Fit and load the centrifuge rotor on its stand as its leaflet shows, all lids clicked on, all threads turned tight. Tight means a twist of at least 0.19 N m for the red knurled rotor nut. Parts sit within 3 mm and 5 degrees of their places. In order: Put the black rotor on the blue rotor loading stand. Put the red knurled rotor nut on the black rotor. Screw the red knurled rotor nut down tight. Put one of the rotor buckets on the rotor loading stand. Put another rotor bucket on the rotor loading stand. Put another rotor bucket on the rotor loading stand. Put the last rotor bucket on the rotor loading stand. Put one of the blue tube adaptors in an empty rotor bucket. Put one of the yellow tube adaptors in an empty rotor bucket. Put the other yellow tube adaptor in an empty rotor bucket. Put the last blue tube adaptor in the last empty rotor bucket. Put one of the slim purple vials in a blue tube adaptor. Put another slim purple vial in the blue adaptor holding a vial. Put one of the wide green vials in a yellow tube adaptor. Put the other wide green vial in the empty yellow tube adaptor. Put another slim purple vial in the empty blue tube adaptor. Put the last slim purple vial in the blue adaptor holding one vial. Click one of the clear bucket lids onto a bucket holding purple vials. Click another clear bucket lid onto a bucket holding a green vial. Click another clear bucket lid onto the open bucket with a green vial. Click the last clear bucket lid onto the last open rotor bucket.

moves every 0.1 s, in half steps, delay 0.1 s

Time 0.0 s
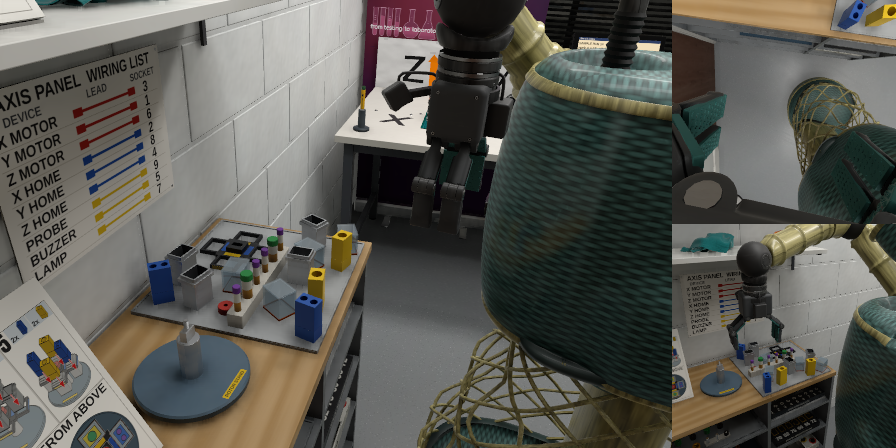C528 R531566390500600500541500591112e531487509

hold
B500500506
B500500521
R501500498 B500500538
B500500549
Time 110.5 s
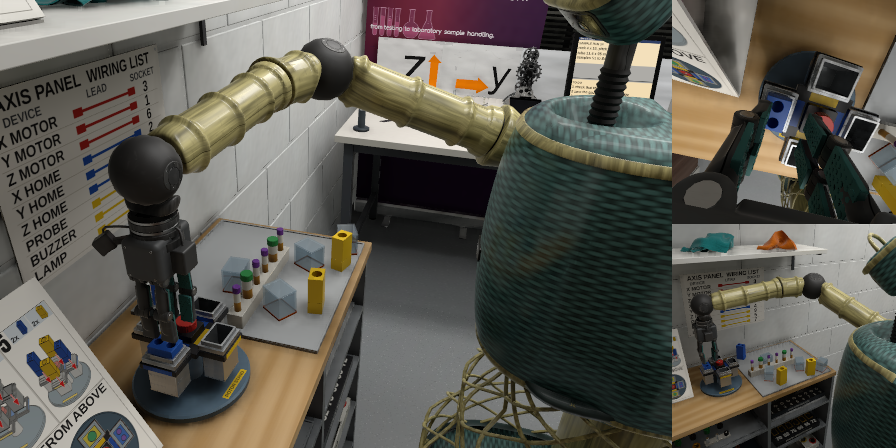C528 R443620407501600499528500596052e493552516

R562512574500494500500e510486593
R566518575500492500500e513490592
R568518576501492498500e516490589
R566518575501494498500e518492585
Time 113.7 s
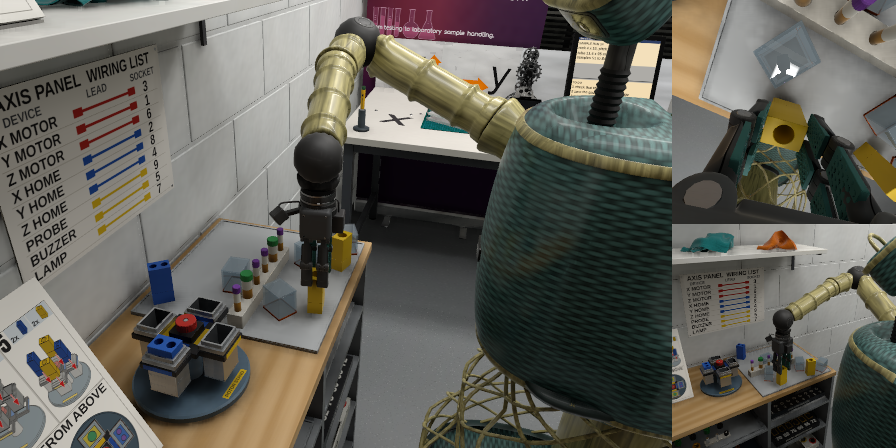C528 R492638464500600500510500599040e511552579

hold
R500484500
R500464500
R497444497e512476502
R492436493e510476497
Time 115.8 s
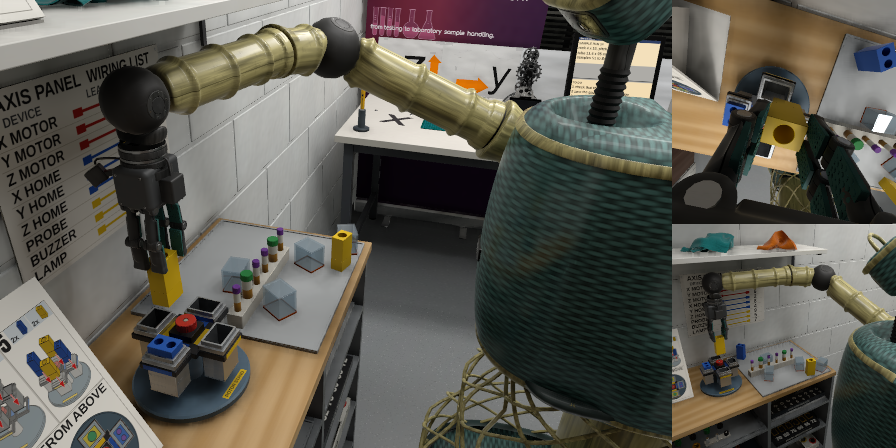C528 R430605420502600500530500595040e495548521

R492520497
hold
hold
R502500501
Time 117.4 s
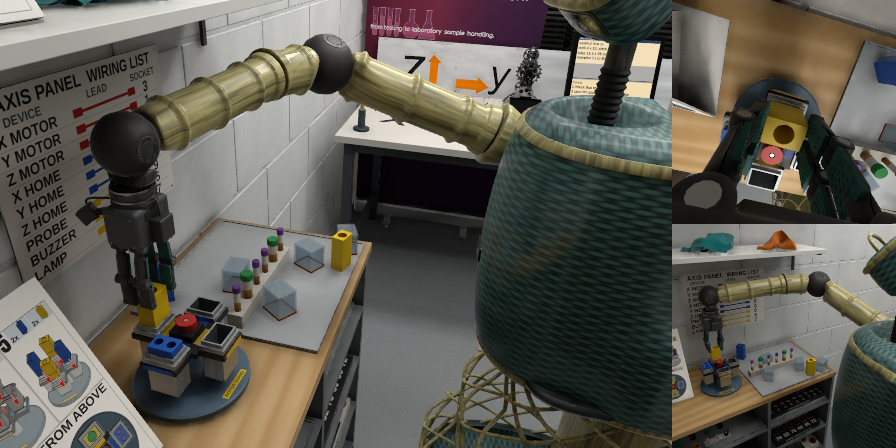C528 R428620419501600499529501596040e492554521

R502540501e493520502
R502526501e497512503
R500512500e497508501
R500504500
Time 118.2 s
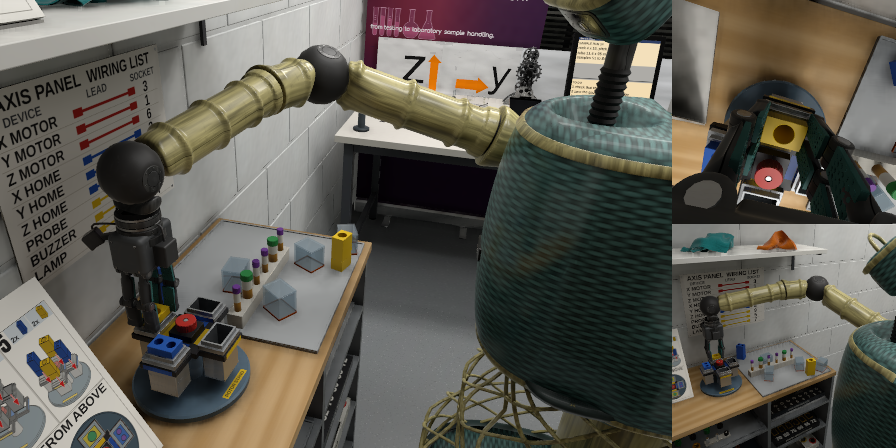C528 R428629419500600499529501596042e491559522

hold
hold
hold
hold
R500482500
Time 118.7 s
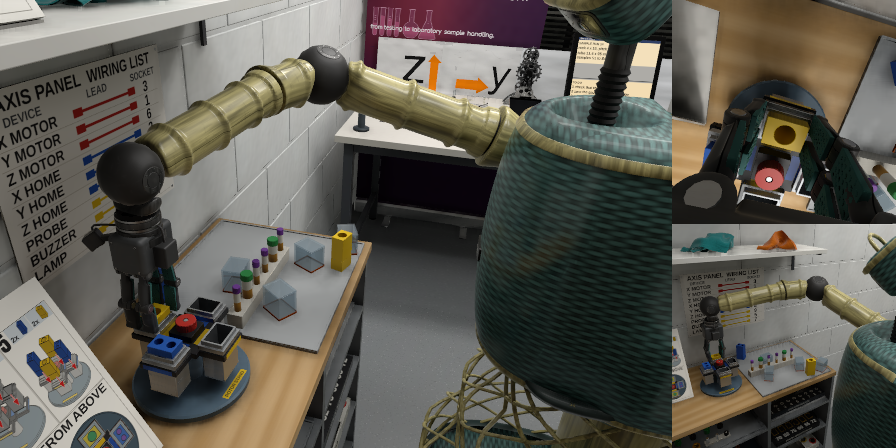C528 R428629419500600499529501596047e491559522

R503466503
R514454514500502500500
R526454529500502500505e512472536
R545474551500504500500e516476568
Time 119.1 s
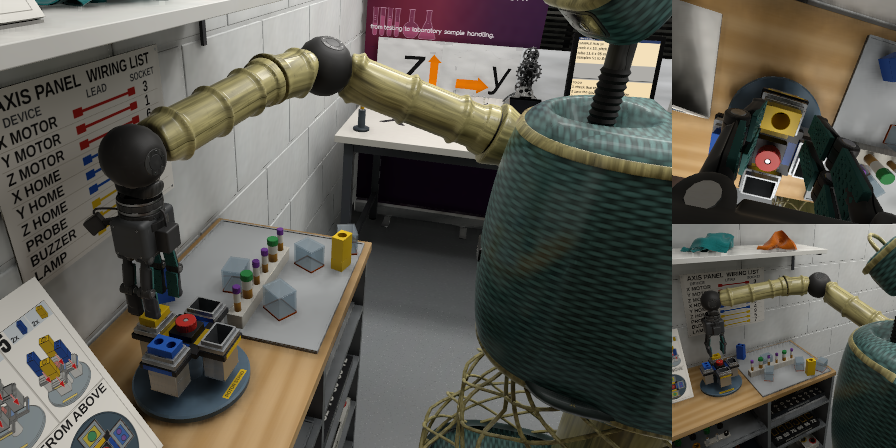C528 R431621422500600499530501595051e493553526

R564498570501506498500e520480590
R573510580501506498500e525480599
R573514580501506498500e529482596
R572514577501506498500e530486592
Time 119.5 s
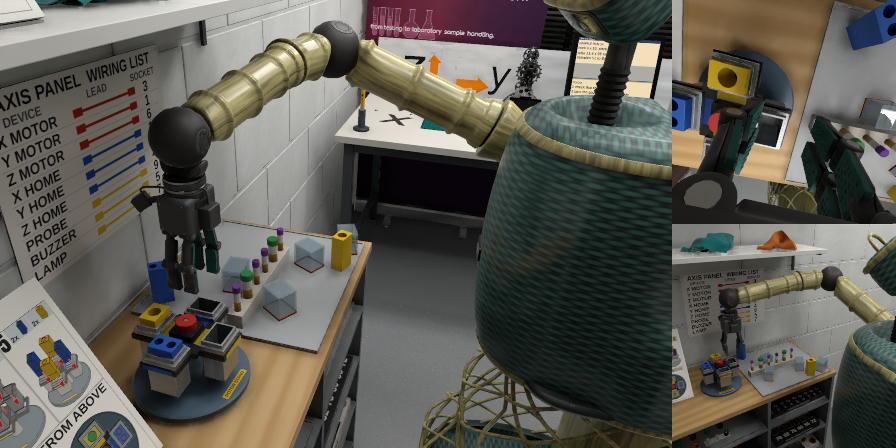C528 R446622438500600499534501594052e498548546

R574514578501506498500e533490591
R573514580501508498500e538490588
R573516580501508498500e541492585
R574514578501506498500e542494584
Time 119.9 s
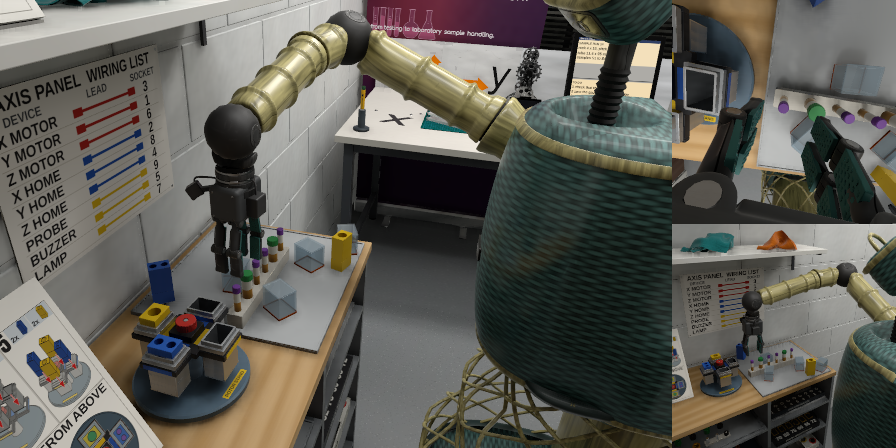C528 R462625456499600499539501592052e507546566

R574514578501506498500e544496582
R573514580501506498500e549498582
R573516580501506496500e551502581
R571514579501506496500e555502578
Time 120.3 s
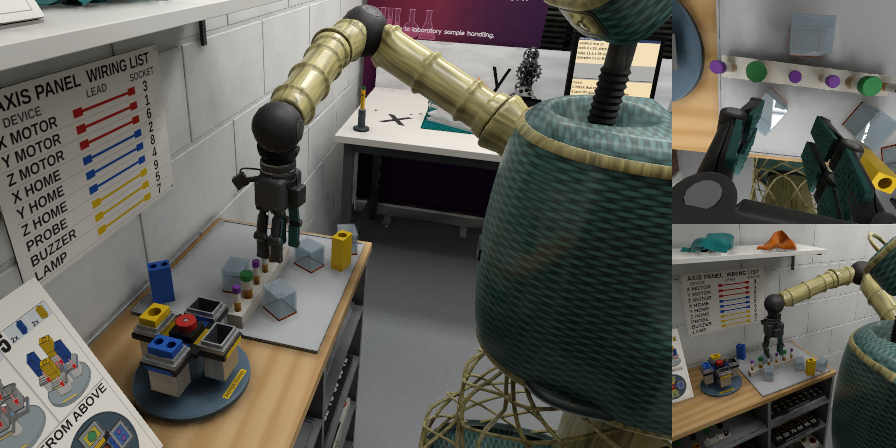C528 R477628473500600499543501590052e517545584

R572514577501506498500e559502577
R574514578501506498500e563504577
R574514578501508498500e568508576
R570514577501508498500e570512575
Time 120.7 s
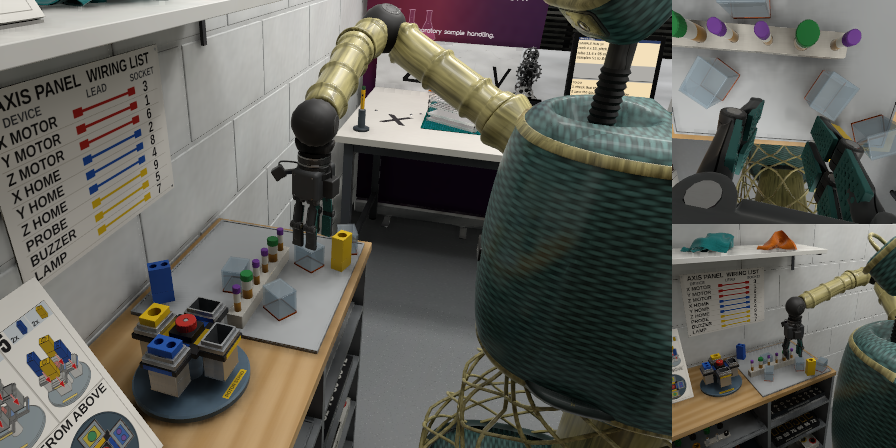C528 R491630488500600499547501588052e528546597

R566514571501506498500e569514568
R550510555e554510550
R534506536503502499500e535508532
R515504516
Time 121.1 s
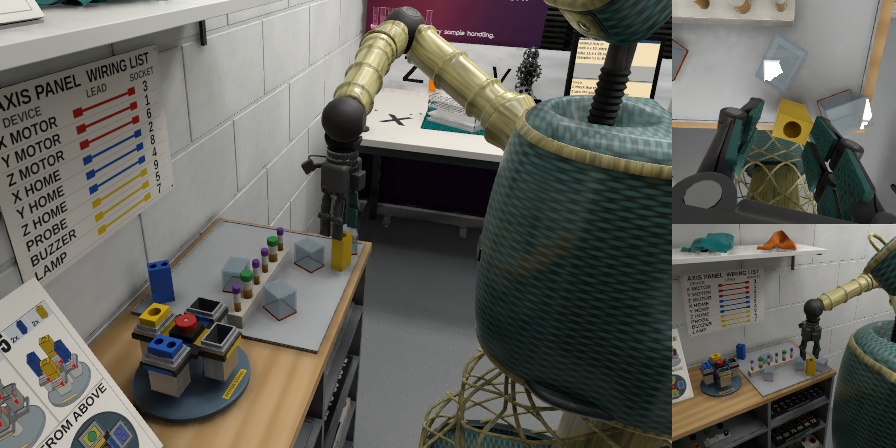C528 R504633502500600499550501586052e544549613

hold
hold
hold
R500510500
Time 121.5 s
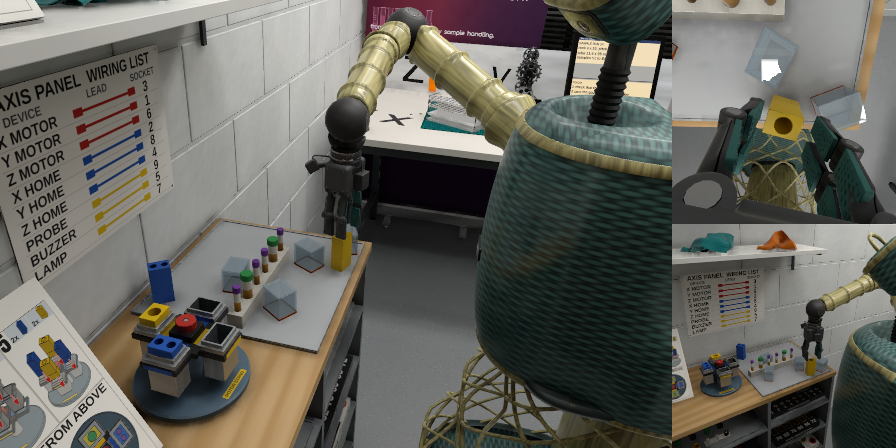C528 R505633502500600500550500586052e544549613

R500520500
R501524498
R501522498
hold
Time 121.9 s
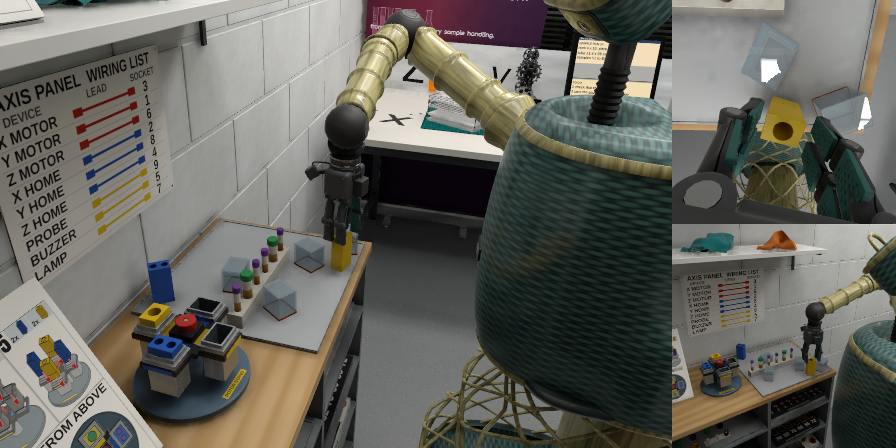C528 R505637502500600500551500586052e543550613

R500504500
hold
R501500498500502500482
hold
hold
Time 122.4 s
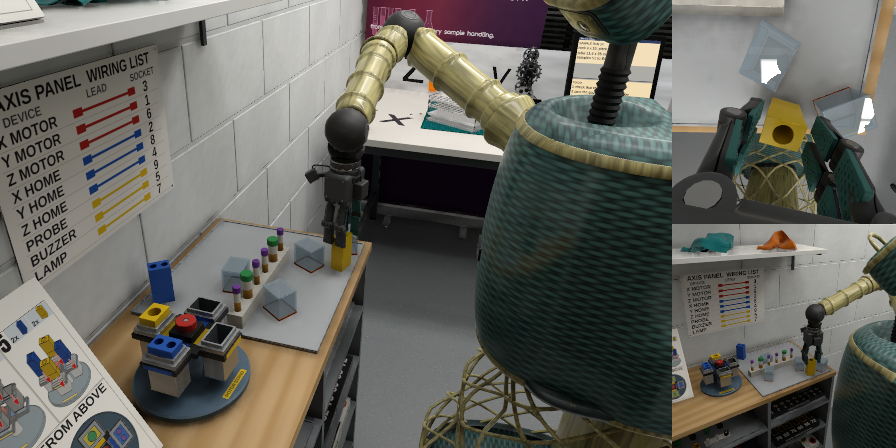C528 R505638502500600500551500586052e542551613

R500500500
hold
R500500500500498500491
hold
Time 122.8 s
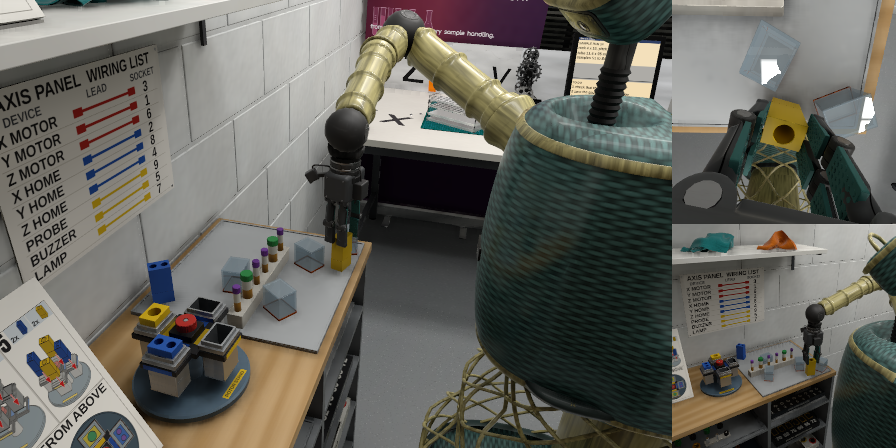C528 R505638502500600500551500586040e542551613

R500500500500500500500
hold
hold
R500482500e504498501
R497464497e507488498
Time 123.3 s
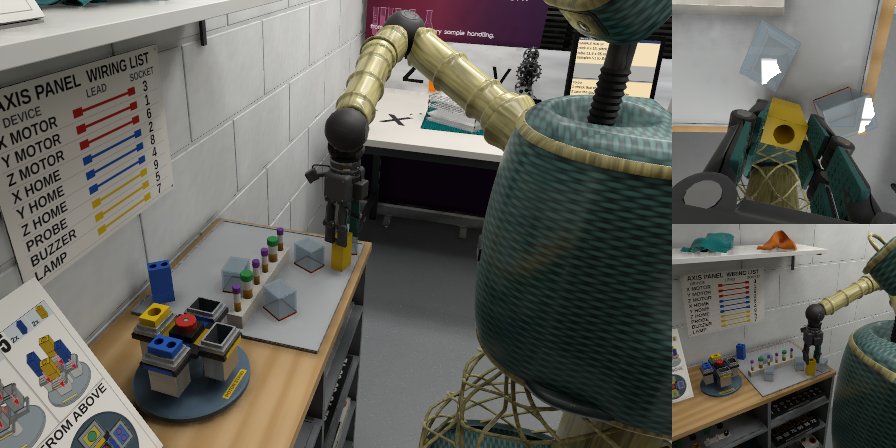C528 R505637502500600500551500586040e543550613

R490450481e497474484
R481446459500498500500e478468466
R464454431500494500500e449468441
R451468412500494500500e431472421
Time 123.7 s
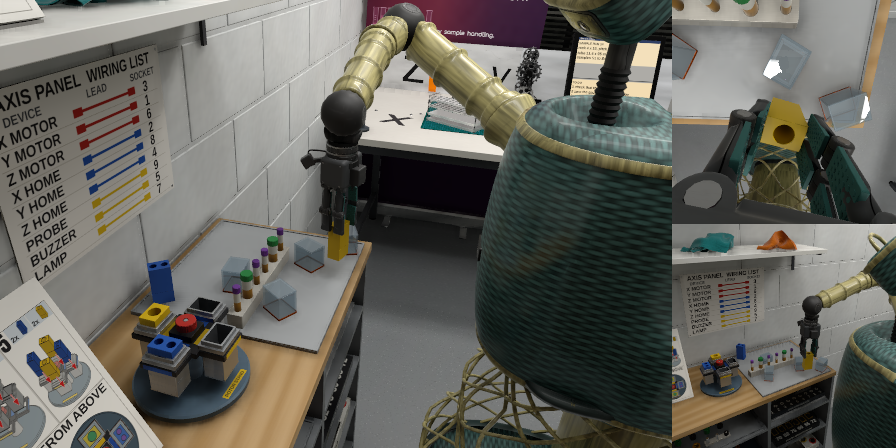C528 R500626494500600500549500587040e538544606

R448476404500494500500e425476413
R448478404500492500500e430482412
R448476404499492502500e436484413
R449478402497494501500e441488412
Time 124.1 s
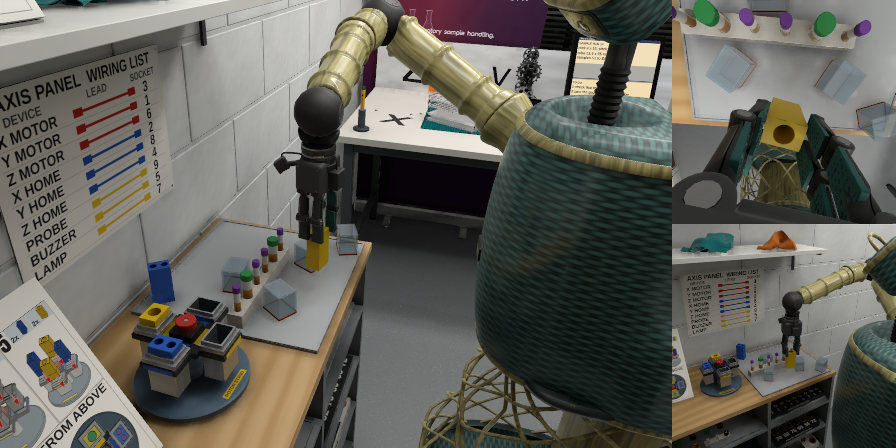C528 R489621473501600501544499590040e522540586

R449478402497494501500e445490412
R448478404499492502500e450492409
R448476404499492502500e453498408
R449476402499494502500e457498408
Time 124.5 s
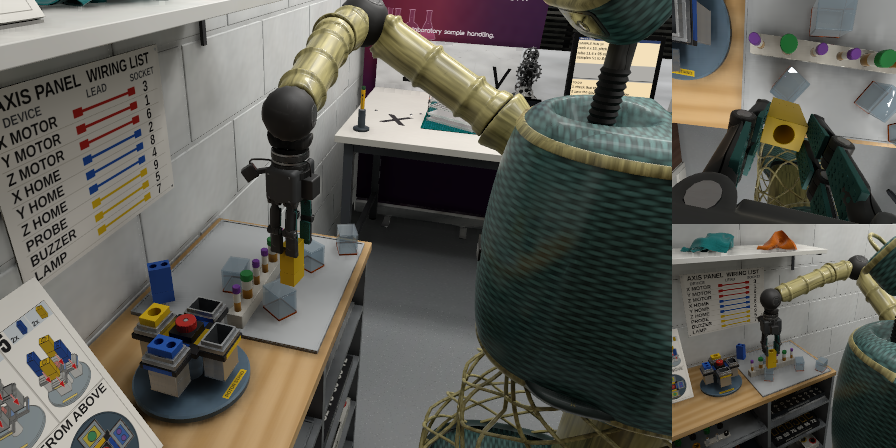C528 R479617455501600500540499592040e513538571

R448478404499494502500e462500407
R446478403497492501500e464502406
R446478403497492501500e469504405
R448476404499494502500e472506402
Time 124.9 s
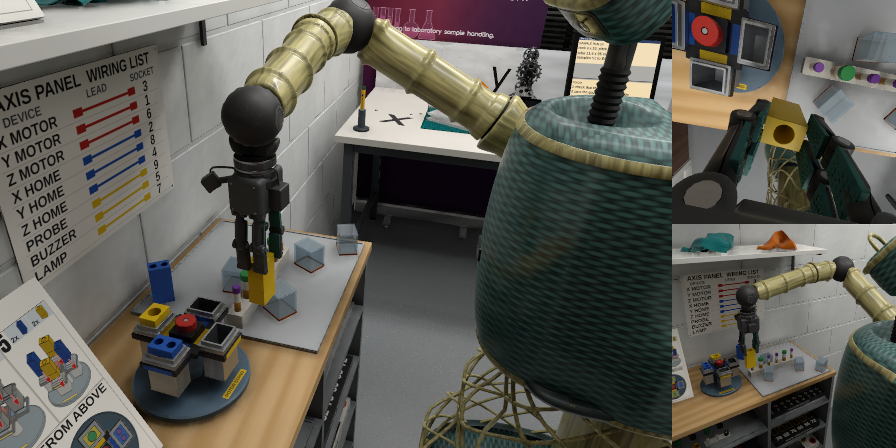C528 R468612434502600500535500594040e504538550

R450478405499494502500e476508402
R451480412499494502500e481508408
R463492438499494502500e486510433
R479504465e492510463
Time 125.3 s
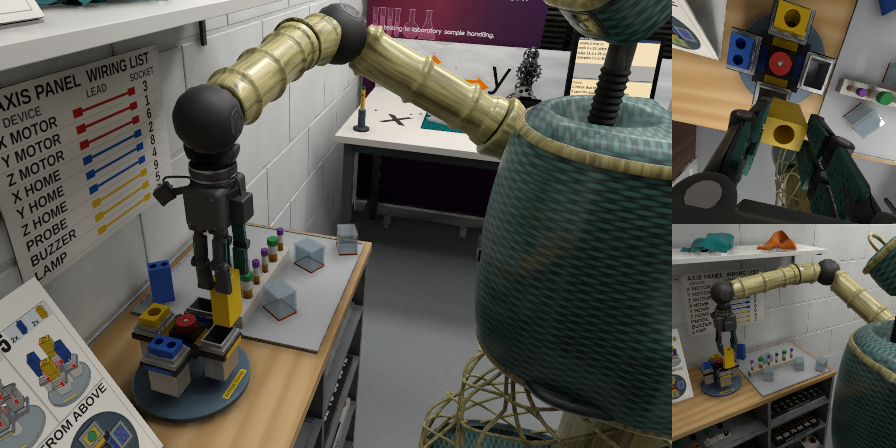C528 R457608413502600500530499595040e498540525

R490506486
hold
hold
hold
R501506503
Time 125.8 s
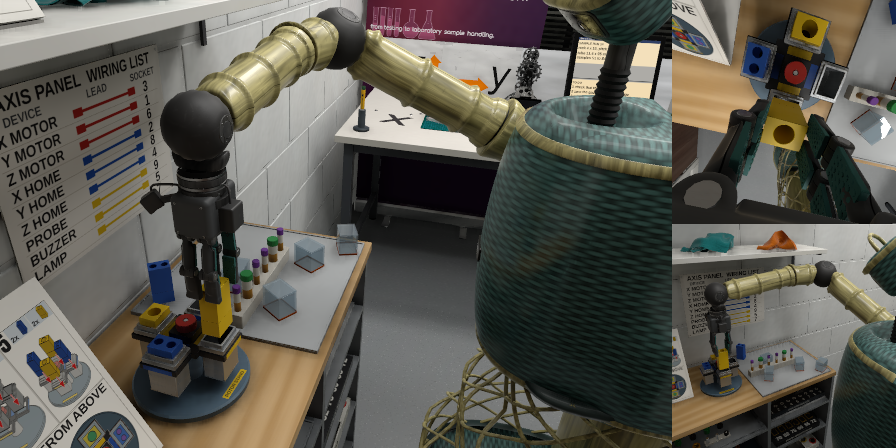C528 R455608411501600500530500595040e498541523

R501514503
R502516501
R500514500
R500518500
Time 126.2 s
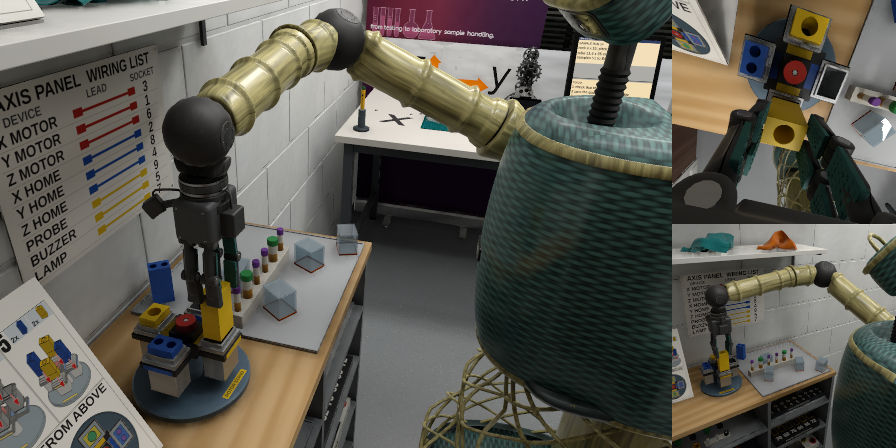C528 R456611411501600500530500595040e497542523

R500526500e493514502
R500528500e491518501
R500528500e494514500
R503536499e494516500
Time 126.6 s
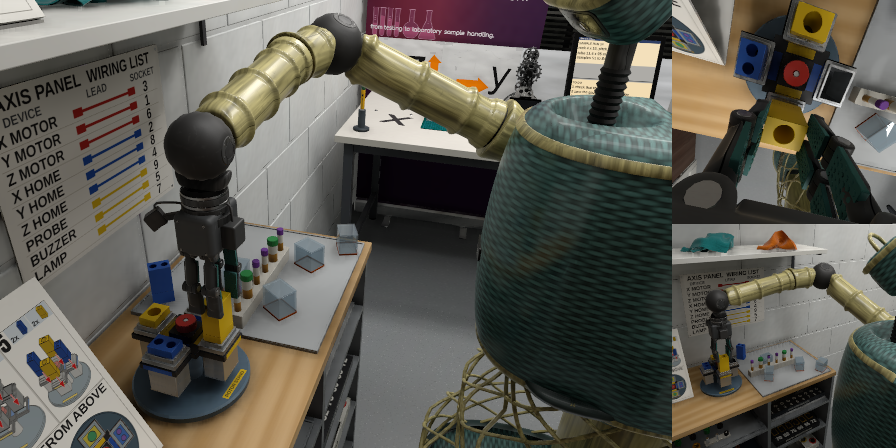C528 R455616411501600500530500595040e496544524

R503544499e492520499
R500546500e492520499
R500538500e492518499
R500526500
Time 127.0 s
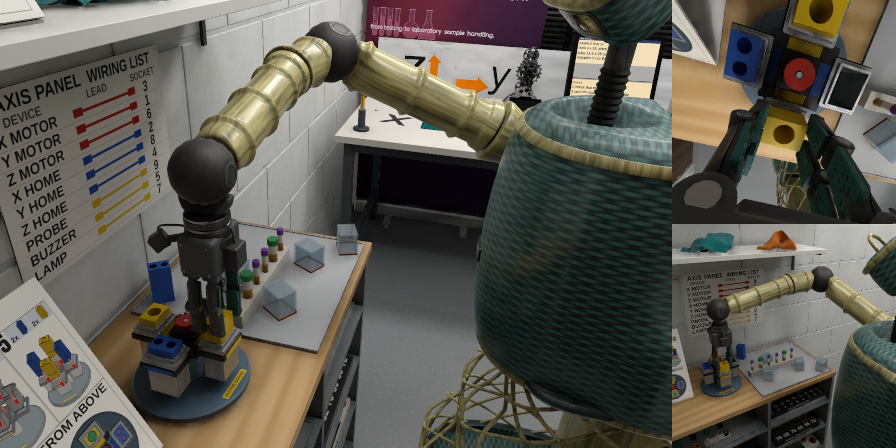C528 R456625411501600500530500595040e495548523

R500514500
R500506500
hold
hold
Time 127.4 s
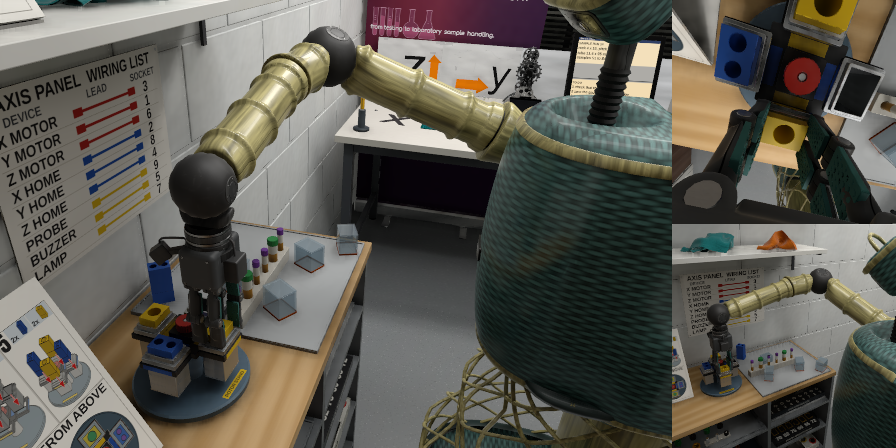C528 R456629411501600500530500595040e494550523

R500502500500500500510
R500502500500500500507
hold
hold
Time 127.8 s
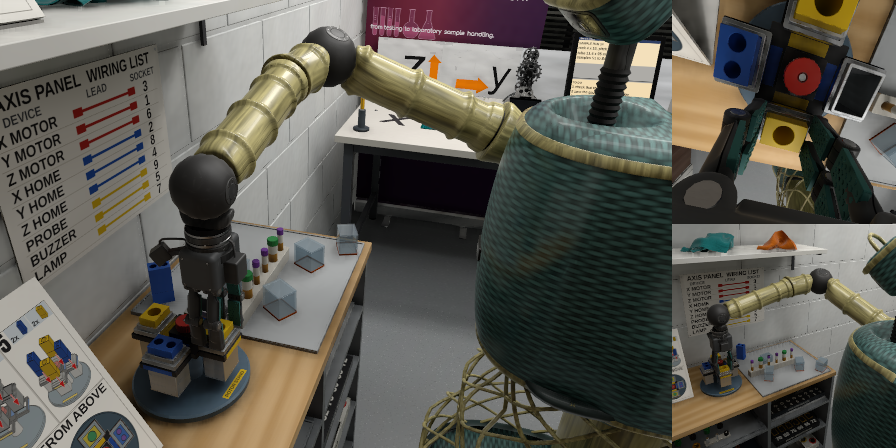C528 R455629411501600500530500595047e494550523

hold
hold
R500482500
R499464504500498500500
R489454519500492500500e506488517
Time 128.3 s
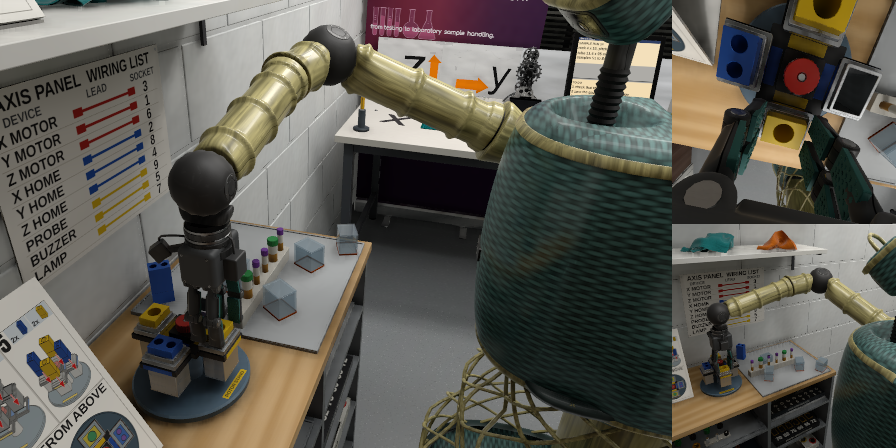C528 R455627411501600500530500595047e494549523

R474460537500486500488e503498531
R454484562500478500500e500512547
R441508580500472500500e497526561
R435522589500468500500e496534563
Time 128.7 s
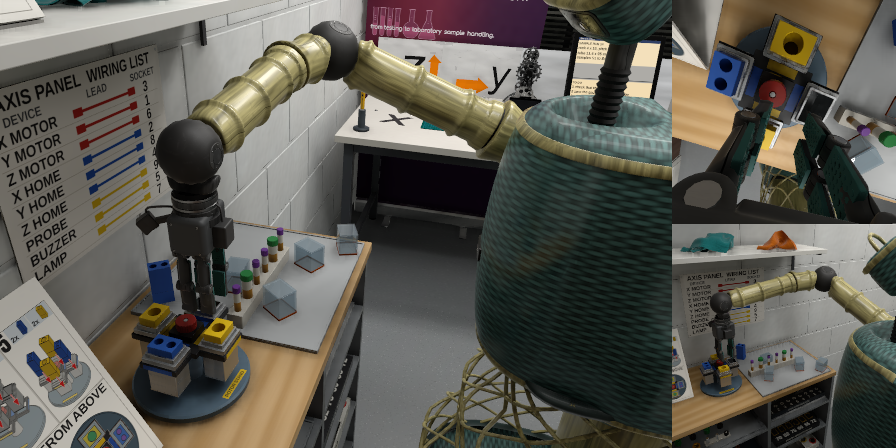C528 R448621421501600500517500599035e495548530

R435524589500468500500e498534559
R438524588500468500500e499534555
R438522588500468500500e500532551
R435522589502468501500e502532548
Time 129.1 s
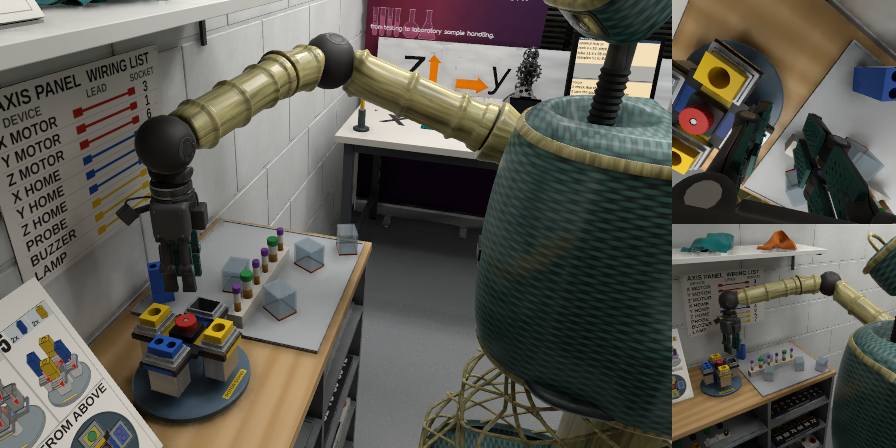C528 R432627443501600499489501599035e495558546

R436522587501468503500e501532543
R437524585499468502500e503528539
R442520581500470500500e503526533
R456516563502478501500e502522524
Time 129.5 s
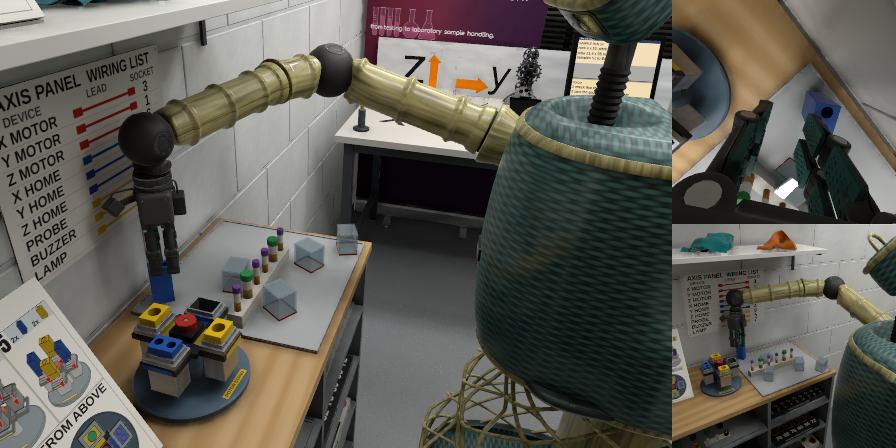C528 R419631462501600499466501594035e495564555

R471510538502486501500e501514513
R487504517
R496500505
hold
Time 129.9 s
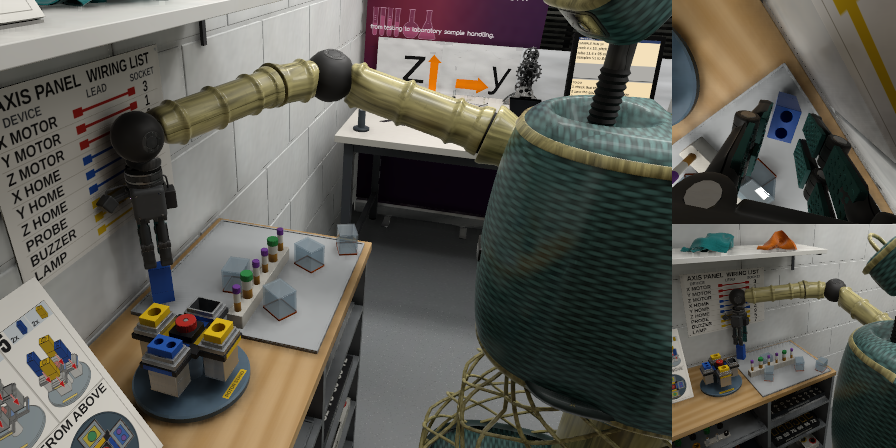C528 R415633467501600499460501592035e495566556

hold
R501512498499498502500
R501522498
R503526499500500500500
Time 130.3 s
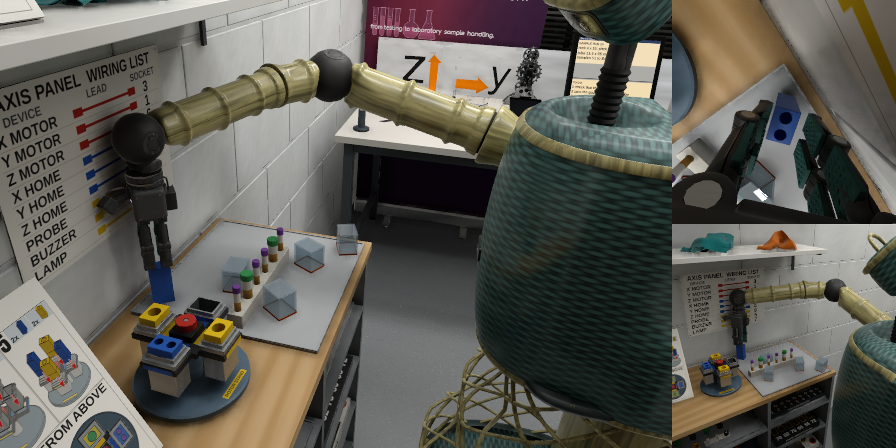C528 R415635467500600499459501591035e495567556

R501522498
R501512498
hold
hold
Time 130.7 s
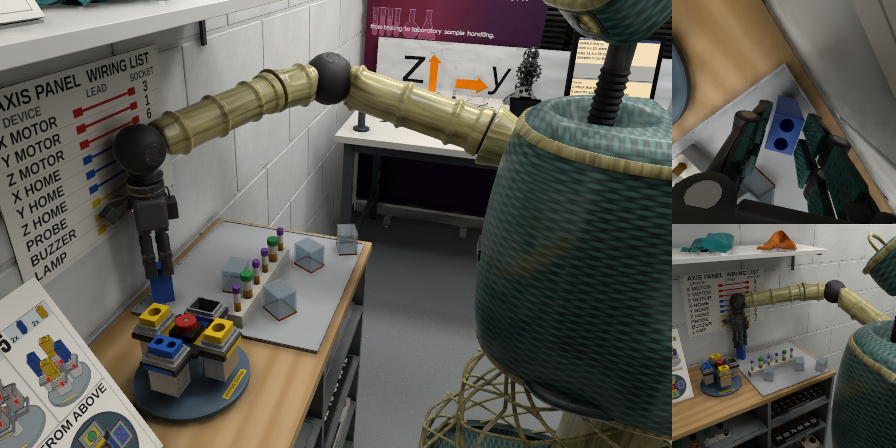C528 R415638467500600499460501591035e495568556

R500500500500500500486
R500500500
hold
hold
hold
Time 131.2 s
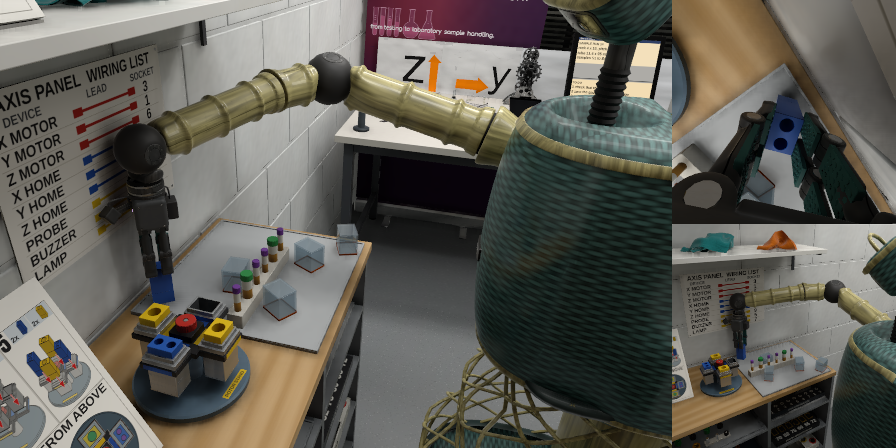C528 R415638467500600499460501591029e495568556

hold
R500484500500500500490e500498500
R501468498e504490501
R507450492500504500500e504476495
R516440480500510500500e505468491
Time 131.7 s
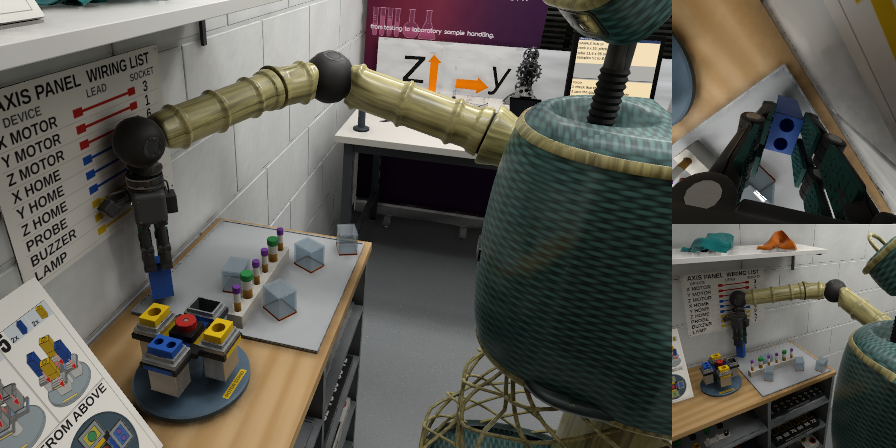C528 R415632467500600499461501592028e495566556

R531438462500520500500e504460482
R545440446500528500500e505456476
R553442436500532500500e506454472
R555446433501534498500e505456468
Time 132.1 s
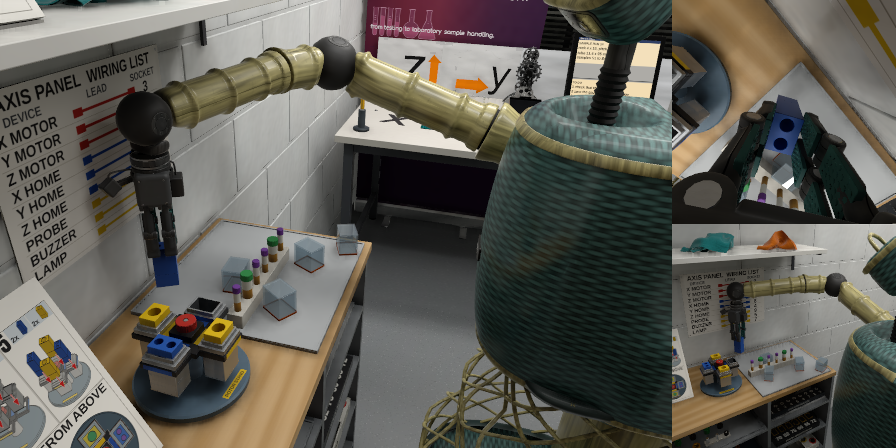C528 R424619456500600499479500598028e497556552

R555452431501536498500e505458463
R555458433500536500500e507458464
R555462433500536500500e509460465
R554464435498536499500e507462462
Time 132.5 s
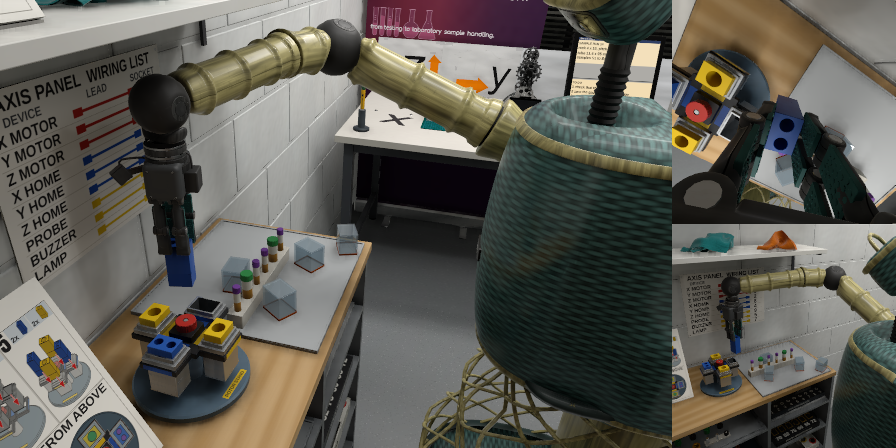C528 R436610442500600500506500600028e498547544

R554472435499534497500e507466462
R549480441501530498500e505472463
R532500460500520500500
R515518482498510499500
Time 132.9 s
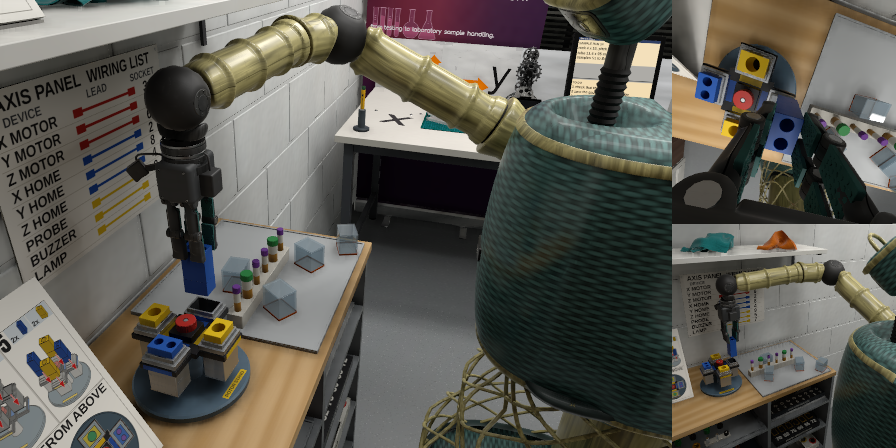C528 R446606429500600500528500596028e499541537

R504518495498504499500
hold
hold
R500498500
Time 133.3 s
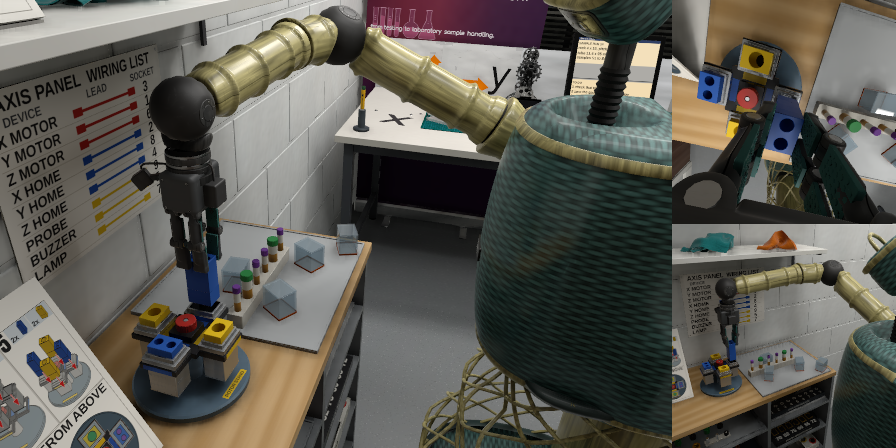C528 R446609429501600499529500596028e499542537

hold
hold
R500506500
R500512500
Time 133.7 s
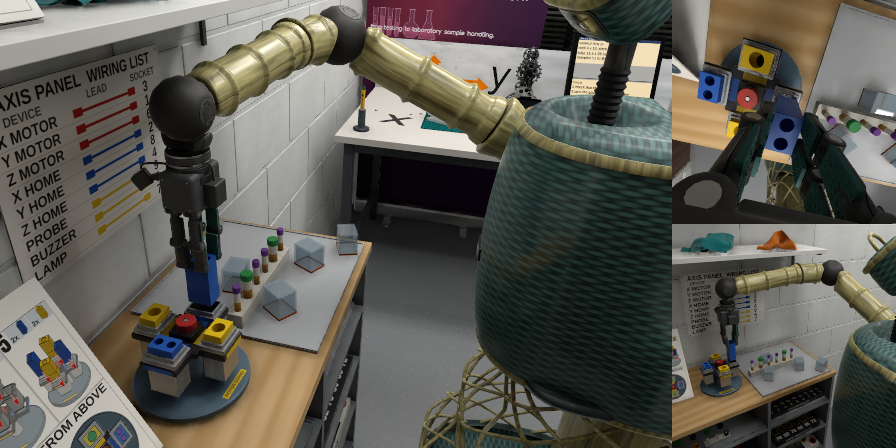C528 R446609429501600500529500596028e499542537

R500514500
R500514500
R502520501e495514502
R502526501e492518504
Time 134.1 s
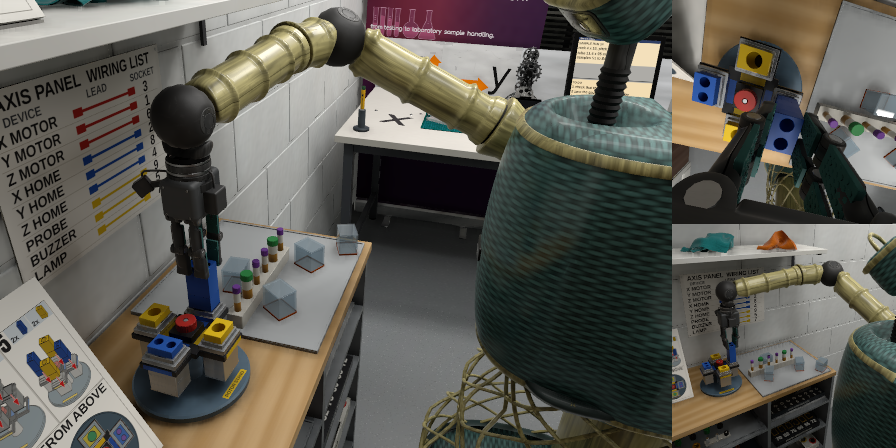C528 R446612429501600500529500596028e499542537

R500528500
R500526500
R501536498
R500546500e491522501
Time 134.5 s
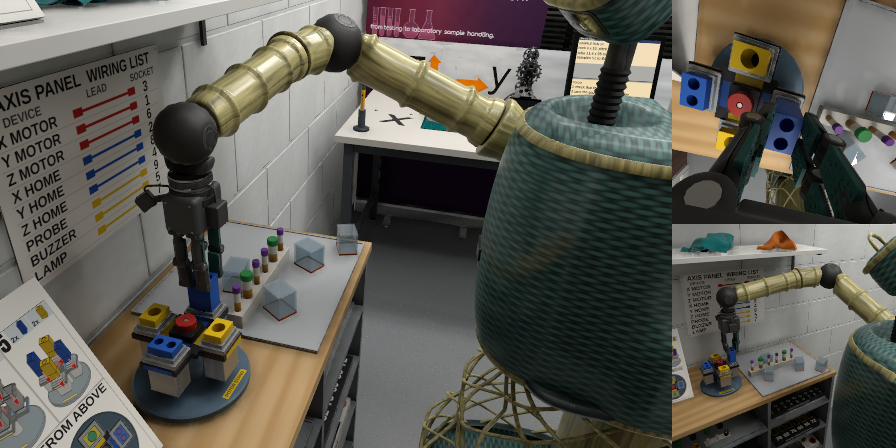C528 R446620429501600500529500596028e497546537

R500546500e490526503
R500538500
R503524499
R503514499
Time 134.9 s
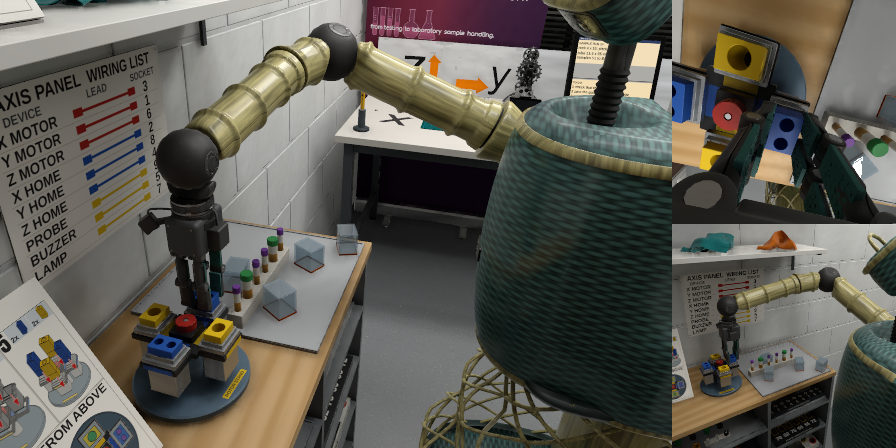C528 R446628429501600499529500596028e496550537

R500506500
R500502500
hold
hold
R500500500500498500510
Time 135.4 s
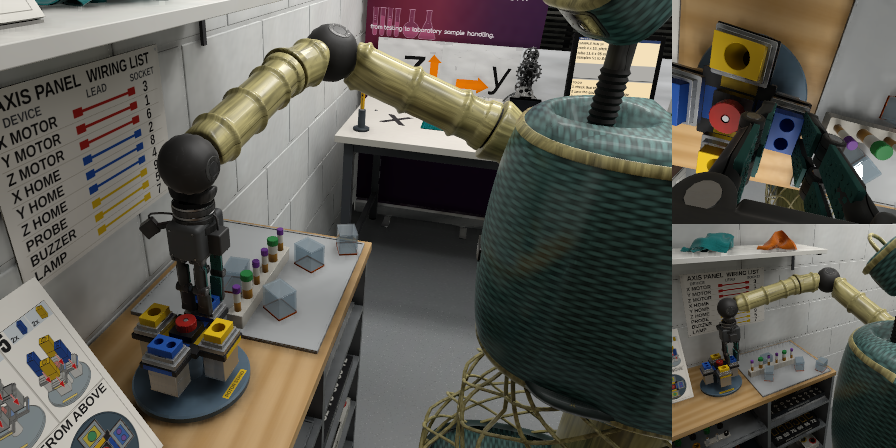C528 R446629429500600500529500596028e495550537

R500500500501498498506
hold
hold
hold
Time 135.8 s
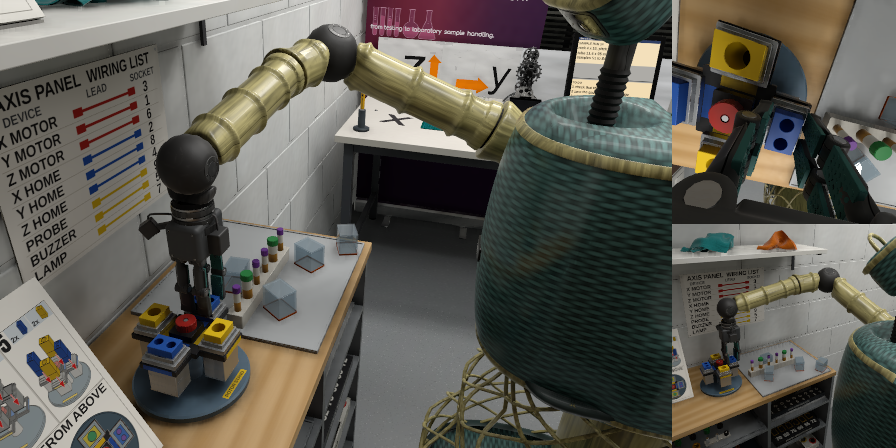C528 R446629429501600500528500596035e495551537

hold
R500484500
R502466501e506488507
R503454510499492502500e507488515
R505458521499480502492
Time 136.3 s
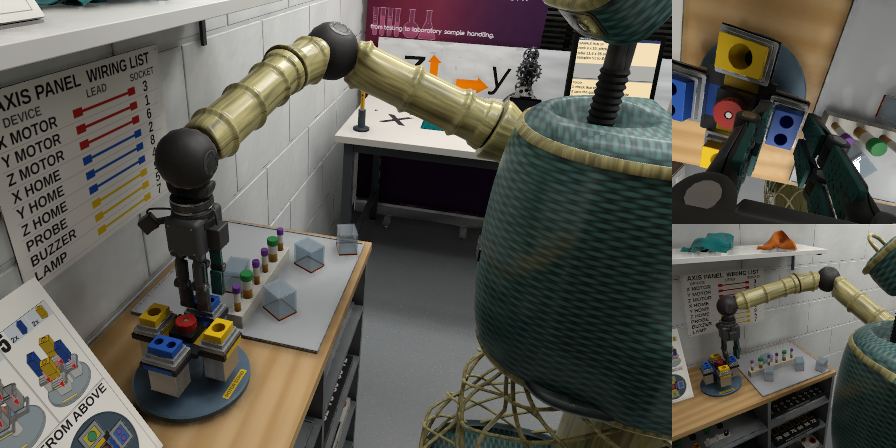C528 R446624429501600500528500596035e496549538

R508478531500470500500
R510500536500466500500
R510512538500462500500e502520541
R509516540501462498500
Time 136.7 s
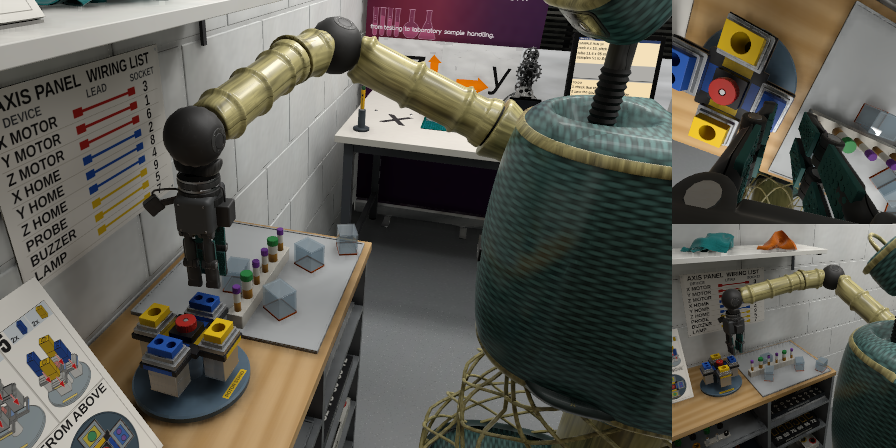C528 R448621436500600500505500600027e498549546

R509522540501462498500
R511526540500462500500e504522542
R511530538500462500500e503528544
R508530535500464500500e503526537
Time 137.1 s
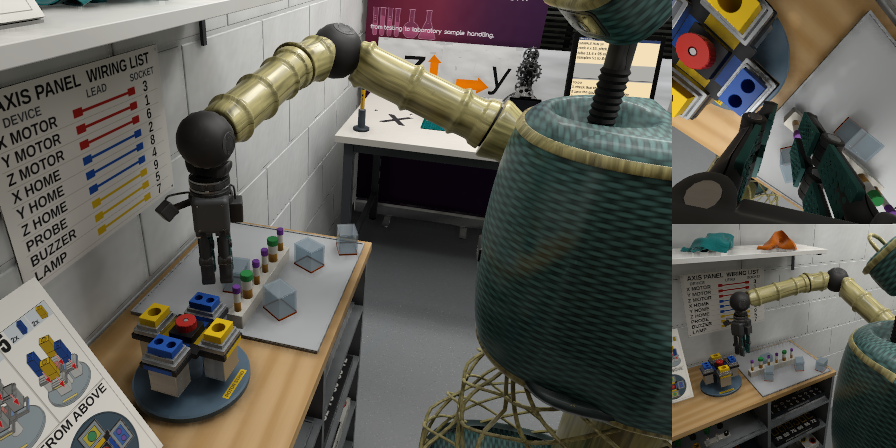C528 R450626445500600500476501597027e499554555

R506532525500474500500e501524526
R503532514500486500500e499520515
R502520505e498510506
hold
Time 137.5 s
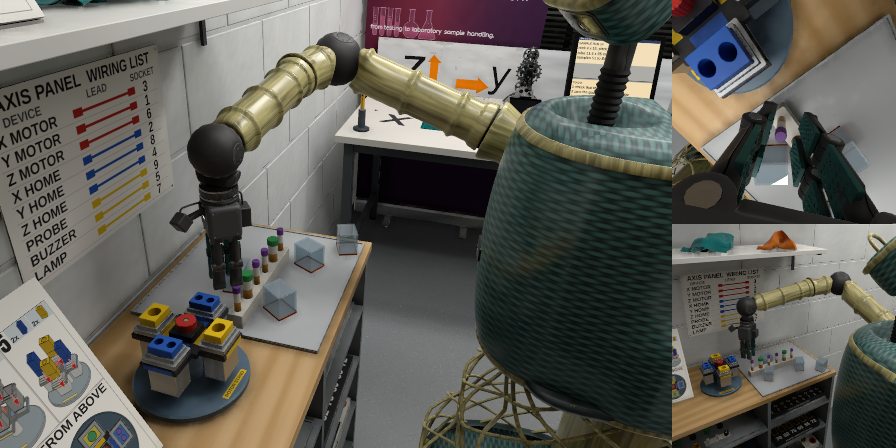C528 R451632449500600499461501592027e499558559

hold
hold
R500514500
R500528500
